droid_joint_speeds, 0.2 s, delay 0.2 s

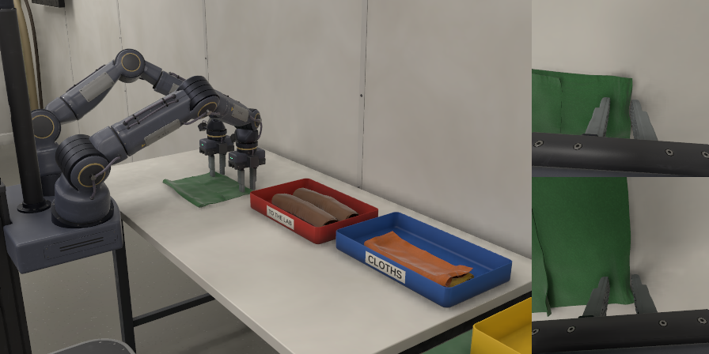R joints -2 67 20 59 -42 68 -58, 609 -82 813, -3 0 -100, 100 1 -3, 29. L joints -8 63 3 62 -26 62 114, 604 107 813, -3 1 -100, 100 1 -3, 27. Torso joints 482. Base. Camera -367 -1709 1504, 51 79 -33, 84 -55 -2

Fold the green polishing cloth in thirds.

[0.00, -0.03, 0.00, 0.07, 0.00, -0.02, 0.03, 0.79, -0.02, -0.06, -0.02, 0.13, -0.02, -0.09, 0.05, 0.81, 0.000, 0.000, 0.000, 0.00]
